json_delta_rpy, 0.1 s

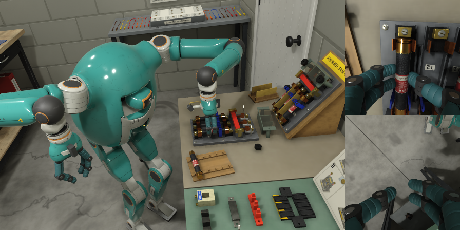R 330 -405 173, 0 0 -100, -5 100 0, 17, tips 0 -17 145, 12 16 146, -12 16 147. L 438 106 46, 8 -3 -100, -68 73 -8, 13, tips 0 15 145, 12 -15 146, -12 -15 146. Base. Camera 964 -597 772, -59 56 -59, 74 66 -11

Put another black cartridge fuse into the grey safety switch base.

{"left": {"position": {"x": 0.0, "y": 0.0, "z": -2.8}, "grip": 0.00}}
